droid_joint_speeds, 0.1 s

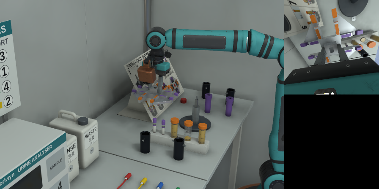R joints -24 -3 93 0 89 -72, 578 237 1050, 0 1 -100, -99 -10 0, 36. Camera -252 1646 1730, 49 -77 -40, -84 -54 1

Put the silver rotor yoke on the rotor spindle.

[0.24, -0.32, 0.27, 0.00, 0.05, -0.24, 0.78]
